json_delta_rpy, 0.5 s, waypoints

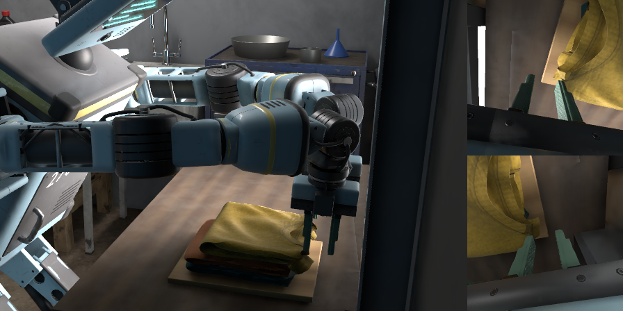R 656 -111 96, -4 -1 -100, 100 6 -4, 32. L 654 29 97, -4 1 -100, -100 -7 4, 32. Base. Camera 738 -1032 575, -24 92 -32, 97 26 1

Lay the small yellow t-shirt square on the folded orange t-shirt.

{"right": {"position": {"x": -22.5, "y": 0.2, "z": 42.6}, "rotation": {"roll": 0.0, "pitch": -5.1, "yaw": 0.1}, "grip": 0.32}, "left": {"position": {"x": -22.1, "y": 0.3, "z": 42.5}, "rotation": {"roll": -0.2, "pitch": -0.2, "yaw": 0.0}, "grip": 0.32}, "base": {"forward": 0.1, "left": -0.3, "turn_left": 0.0}}
